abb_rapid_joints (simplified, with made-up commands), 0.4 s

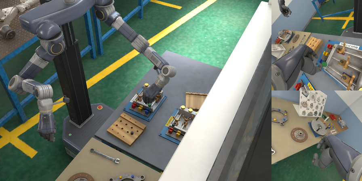R joints 107 52 -77 111 33 -83 38, 356 -521 221, 0 0 -100, 67 -75 0, 10, tips 18 29 106, 18 65 108, 6 43 74, -10 40 66, -21 39 59. L joints 6 58 -45 36 74 -91 -99, 543 45 106, 0 0 -100, 45 89 0, 17, tips 16 -25 124, 15 -69 126, 7 -44 74, -10 -40 66, -22 -39 60. Torso joints 621. Base. Camera 1178 -912 1358, -43 56 -71, 80 60 -2
T_ROB_R: MoveAbsJ [106.9,52.1,-77.1,111.0,33.2,-83.4,37.7], v10, fine, tool0;
T_ROB_R: g_MoveTo 10.2;
T_ROB_R: Set_thumb [17.6,29.0,106.3];
T_ROB_R: Set_index [17.7,65.1,108.2];
T_ROB_R: Set_middle [6.3,43.2,73.8];
T_ROB_R: Set_ring [-9.6,40.3,65.5];
T_ROB_R: Set_little [-21.3,39.2,59.2];
T_ROB_L: MoveAbsJ [5.7,58.2,-45.1,35.8,73.7,-91.2,-98.9], v10, fine, tool0;
T_ROB_L: g_MoveTo 17.1;
T_ROB_L: Set_thumb [15.6,-24.5,124.2];
T_ROB_L: Set_index [15.0,-69.3,125.6];
T_ROB_L: Set_middle [6.6,-43.9,73.8];
T_ROB_L: Set_ring [-9.8,-39.9,66.0];
T_ROB_L: Set_little [-21.6,-38.8,59.5];
Set_torso [621.0];
Set_base [0.0,0.0,0.0];

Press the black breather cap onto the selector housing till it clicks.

T_ROB_R: g_MoveTo 10.4;
T_ROB_R: Set_thumb [17.6,29.1,106.3];
T_ROB_R: Set_index [17.8,65.0,108.1];
T_ROB_R: Set_middle [6.2,43.4,73.4];
T_ROB_R: Set_ring [-9.6,40.4,65.5];
T_ROB_R: Set_little [-20.6,38.8,59.3];
T_ROB_L: MoveAbsJ [4.6,50.8,-43.3,50.4,65.8,-75.3,-66.3], v200, fine, tool0;
T_ROB_L: g_MoveTo 16.9;
T_ROB_L: Set_thumb [15.5,-24.9,124.2];
T_ROB_L: Set_index [14.7,-68.8,125.5];
T_ROB_L: Set_middle [6.6,-44.0,74.0];
T_ROB_L: Set_ring [-9.9,-39.9,65.8];
T_ROB_L: Set_little [-21.4,-38.7,59.5];
Set_base [0.1,-0.1,0.0];
